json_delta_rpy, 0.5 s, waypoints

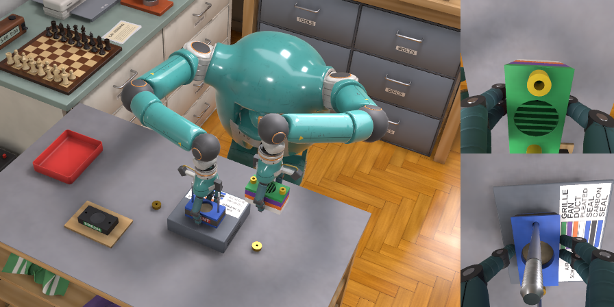R 554 -32 75, 0 0 -100, -99 14 0, 62, tips 0 -40 146, 12 39 147, -12 39 146. L 566 138 199, 0 1 -100, 99 -14 0, 48, tips 0 32 145, 12 -33 146, -12 -33 146. Base. Camera 1637 357 1366, -70 -21 -68, -32 95 3

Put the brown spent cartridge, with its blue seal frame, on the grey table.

{"right": {"position": {"x": 0.2, "y": 2.0, "z": -1.1}, "rotation": {"roll": 0.0, "pitch": 0.1, "yaw": 0.5}, "grip": 0.36, "thumb": {"thumb_x": 0.0, "thumb_y": 7.5, "thumb_z": -0.3}, "index": {"index_x": 0.0, "index_y": -9.2, "index_z": -0.4}, "middle": {"middle_x": 0.0, "middle_y": -8.9, "middle_z": 0.4}}, "left": {"position": {"x": -0.1, "y": 0.0, "z": 0.3}, "rotation": {"roll": 0.1, "pitch": -0.4, "yaw": 0.0}, "grip": 0.26, "thumb": {"thumb_x": 0.0, "thumb_y": -23.7, "thumb_z": -6.9}, "index": {"index_x": 0.0, "index_y": 19.7, "index_z": -4.9}, "middle": {"middle_x": 0.0, "middle_y": 19.8, "middle_z": -4.3}}, "base": {"forward": -0.1, "left": 0.1, "turn_left": 0.0}}
